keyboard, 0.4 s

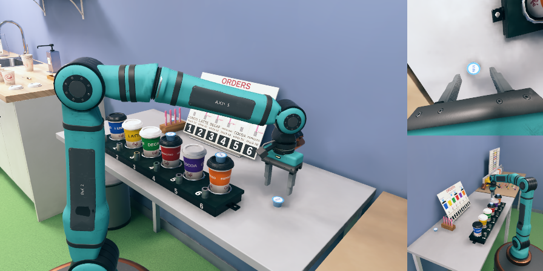R 239 504 850, 0 100 1, -72 -1 70, 65. Base. Camera 572, 1 37 93, 100 -2 0

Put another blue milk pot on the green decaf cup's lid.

> a1 f6 s1
